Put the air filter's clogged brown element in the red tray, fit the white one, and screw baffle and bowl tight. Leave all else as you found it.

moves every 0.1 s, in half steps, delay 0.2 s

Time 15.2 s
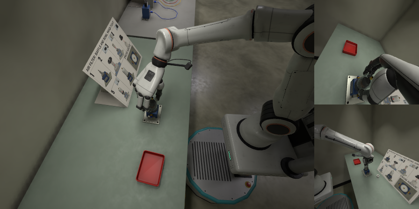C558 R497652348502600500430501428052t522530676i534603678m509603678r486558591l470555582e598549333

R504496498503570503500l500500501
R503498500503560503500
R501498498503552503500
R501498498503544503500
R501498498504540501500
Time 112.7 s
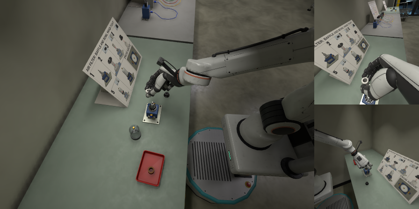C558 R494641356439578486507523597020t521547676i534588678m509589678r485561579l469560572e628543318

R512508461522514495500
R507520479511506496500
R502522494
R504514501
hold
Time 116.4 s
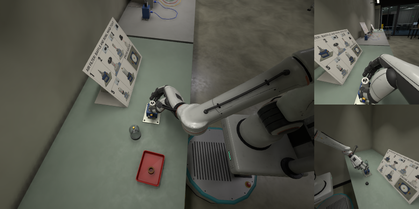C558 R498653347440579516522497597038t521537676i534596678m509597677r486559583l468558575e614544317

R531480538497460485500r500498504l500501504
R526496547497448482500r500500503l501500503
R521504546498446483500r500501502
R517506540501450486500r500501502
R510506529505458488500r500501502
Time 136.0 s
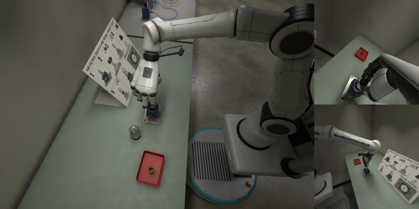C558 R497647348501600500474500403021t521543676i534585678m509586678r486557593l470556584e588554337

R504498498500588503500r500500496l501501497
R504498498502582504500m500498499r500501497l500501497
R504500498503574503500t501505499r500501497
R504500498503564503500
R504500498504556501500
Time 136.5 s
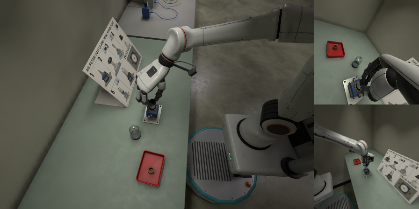C558 R497647348501600499413501451020t521545676i534585678m509586678r486557588l470557579e609545327

R503500497504548501500
R501500498503544500500
R503500500503540500500
R503500500503536500500
R503502500503534500500t501505499i499497499m500496499r499501498l500501499
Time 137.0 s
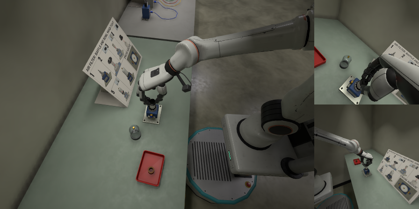C558 R497647348501600499400501501019t521545676i534585678m509586677r486558586l470557578e620544321

R501502498503532500500t502506499l500501498
R503500500503532500500r499501497
R503502500503532500500r500501498l501500498
R503502500501536498500t501507498
R503502500501542498500t501508498i499496499m499496498r500501499
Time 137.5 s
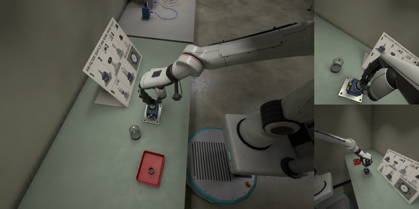C558 R497646348500600499407500536019t522545676i534586678m509586677r486559584l469558576e623543319

R501502498501548498500
R500500500501556498500
R502500501503570497500t501509498i499495499m500495499r500501498l500501499
R502500501503584497500
R499500502503594497500m500495498r500501497l500501498
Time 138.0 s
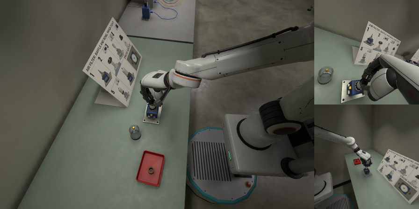C558 R497647348499600499432500574019t522545676i533586678m509586677r486560582l470558575e620544319

R499500502503598497500t500511498m500495498
R500500500503600497500
R500500500501600496500
R500500503500600497500
R500500503500602497500
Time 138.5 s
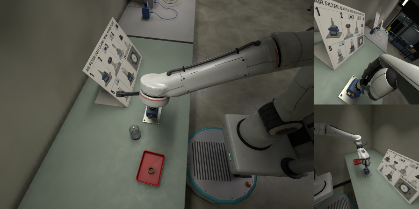C558 R497647348498600500507500600018t520545677i533584678m509585678r486560580l469559572e598548318

R500500503500604497500
R500500503500604497500t503511497m500494497r499501499
R502500501498604499500
R500500503497604500500
R500500503497602500500
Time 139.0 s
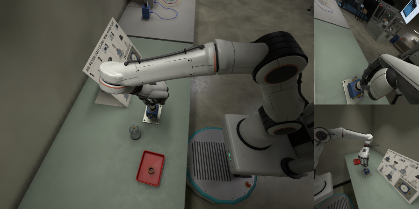C558 R497647348500600501586500550018t519545677i533584678m509586678r486561579l469559572e572561321

R500500503497602500500
R502498501497594500500
R502498501497586500500
R502498501499578502500
R503498503499574502500
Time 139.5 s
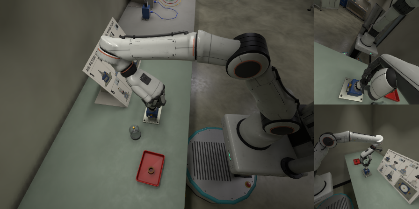C558 R497647348501600501587500452018t520546676i533585678m509586678r485561579l469559572e564570333

R503498503497552503500
R502498501497522503500
hold
R503498500
Rt503509498m499494498
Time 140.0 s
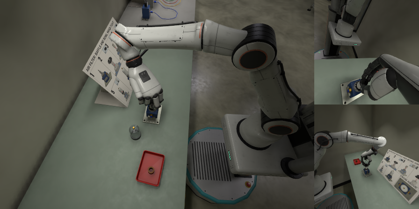C558 R497647348501600501557500418018t520546676i533585678m509586678r485561579l469559572e569567338

Rt501504499i500498499m500498499
R503498500499496502500t500499500i500501500m500501500
R503498500499494502500i500501500
R503498500500494500500t500498500i500502500m500502500
R503498500500488500500t500498500i500502500m500503500
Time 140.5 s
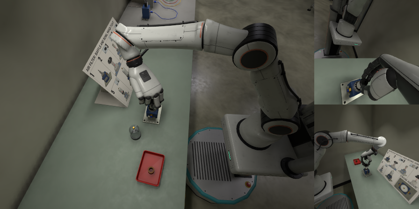C558 R497647348500600500559500419020t521545677i533586678m509586678r485561579l469559572e569566338

R500500500500476500500t500496500i500504500m500504500
R500500500500458500500i500505500m500505500r500498506l501498505
R503500500500438500500t501497500r500498505l500498504
R503500497501422498500t501499500r500497509l501498508
R501500498503416500500i500501500r500500506l501499505
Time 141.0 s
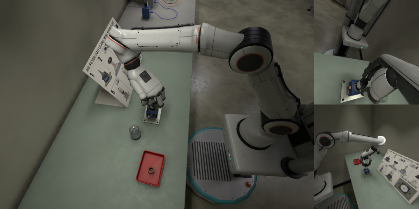C558 R497647348499600499578500437030t520540677i533591678m509592678r485559583l469558575e567568337

R501500498503410500500r500500505l500500504
R503500500501402498500r500500503l500500502
R503498500501398498500r500500503l501500502
R503498500503398500500r500500502l501500502
R503498500503398500500r500499502l501500502
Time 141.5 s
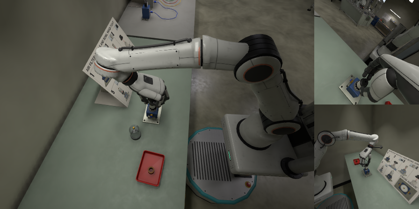C558 R497647348499600498598501517032t521540677i533593678m509593678r486558591l469556582e566567327

R503498500503396500500l501499501
R503498500502396501500
R503496500502398501500
R503496500502398501500
R503496500500402503500
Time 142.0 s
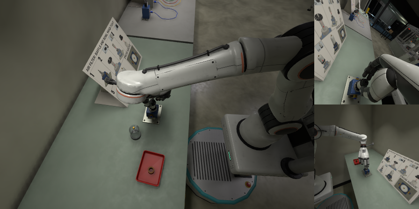C558 R497647348501600499549501587032t521540677i533593678m509593678r486557594l470556584e584554318

R503498500499402504500
R504498501499404504500
R504498501499410504500
R503496500499424504500
R503496500497434503500
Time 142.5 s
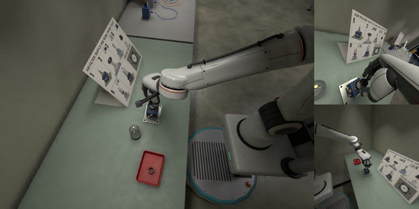C558 R497647348502600500450501587032t521540677i533593678m509593678r486557594l470555584e611545319

R503498500497442503500
R502498501497450503500
R502498501497458503500
R500496500497462503500
R500496500497466503500
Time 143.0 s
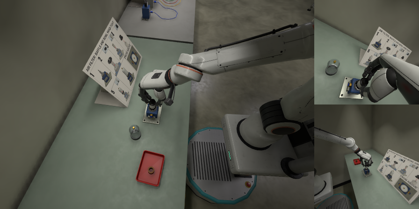C558 R497647348502600500411501546032t521540677i533593678m509593678r486557594l470555584e622544319

R500498503497468503500
R502498501499468502500
R500498500499468502500
R500498500497466503500
R500498503496464502500
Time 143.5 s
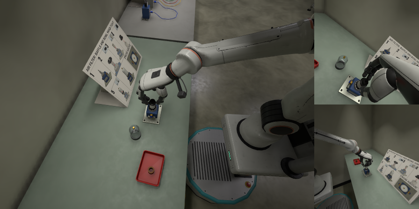C558 R497647348501600501401501514032t521540677i533593678m509593678r486557594l470555584e622544320

R502498501497458500500
R500498500497452500500
R500498500497448500500
R499498502497442500500
R499498502497434500500
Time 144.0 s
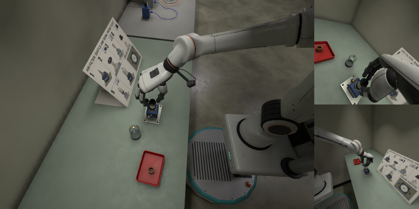C558 R497647348500600501403501474032t521540677i533593678m509593678r486557594l470555584e617544322

R500498503497424500500
R502500501496416499500
R502500501497412497500
R500500503497408497500
R500500500497412497500
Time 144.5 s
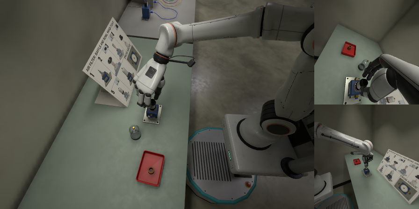C558 R497647348499600501443500418032t521540677i533593678m509593678r486557594l470555584e601548331

R500502500498444496500
hold
R503498500498498496500
hold
R502500501
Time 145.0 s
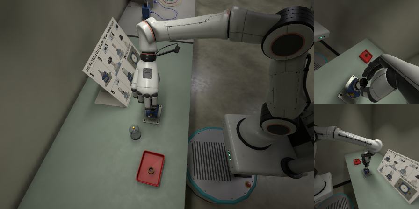C558 R497647348499600500492500400032t521540677i533593678m509593678r486557594l470555584e585556338

hold
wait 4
R503498500500502500500t500505500i500495500m500495500
R503498500500504500500i500490500
R503498500502506501500t500505500i500495500m500494500
R503498500502508501500t500505500i500495500m500494500
